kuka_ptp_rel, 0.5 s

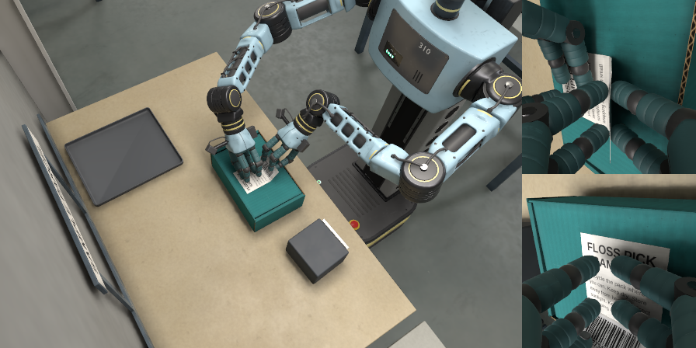R joints 67 25 -68 65 97 -68 123, 583 -34 92, 3 62 -79, -3 -79 -62, 7, tips 18 -14 131, 19 9 129, -19 9 129, -19 -14 131. L joints 79 15 -96 102 35 -83 90, 519 -29 102, 67 -2 -74, -74 6 -67, 0, tips 19 8 131, 19 -8 131, -19 -8 131, -19 8 131. Torso joints 675. Base. Camera 922 434 1133, -31 -38 -87, -83 56 5

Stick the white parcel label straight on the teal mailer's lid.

R: PTP_REL {A1 0.00, A2 0.05, A3 0.01, A4 0.11, A5 -0.02, A6 0.00, A7 0.06}
R: GRIP(16.6)
R: SET_index({index_x 0.0, index_y 4.7, index_z 0.8})
R: SET_middle({middle_x 0.0, middle_y 3.9, middle_z 1.1})
L: PTP_REL {A1 0.37, A2 -0.08, A3 0.57, A4 0.09, A5 0.53, A6 -0.44, A7 -0.39}
L: GRIP(16.5)
L: SET_thumb({thumb_x 0.0, thumb_y 9.1, thumb_z -0.4})
L: SET_index({index_x 0.0, index_y -4.1, index_z 0.1})
L: SET_middle({middle_x 0.0, middle_y -4.9, middle_z 0.1})
L: SET_ring({ring_x 0.0, ring_y 9.4, ring_z -0.3})
